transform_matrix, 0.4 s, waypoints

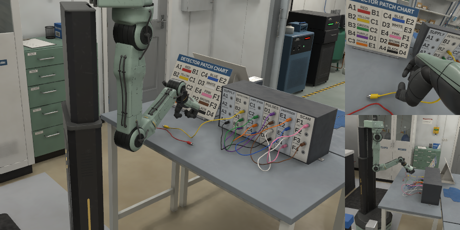R 413 308 80, -9 37 -92, 97 23 0, 8, tips 22 37 128, 24 76 131, 8 52 90, -13 48 80. Base. Camera -266 -1411 831, 32 87 -37, 95 -32 4
matrix: -0.213 0.973 -0.093 0.413 0.898 0.232 0.374 0.308 0.385 -0.004 -0.923 0.080; gripper: 0.008; thumb: 0.022 0.037 0.128; index: 0.024 0.076 0.131; middle: 0.008 0.052 0.090; ring: -0.013 0.048 0.080
base: 0.000 0.000 0.000

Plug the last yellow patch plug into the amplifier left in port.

matrix: -0.470 0.857 -0.213 0.368 0.783 0.516 0.346 0.337 0.407 -0.004 -0.914 0.049; gripper: 0.009; thumb: 0.022 0.036 0.129; index: 0.024 0.076 0.130; ring: -0.013 0.049 0.079
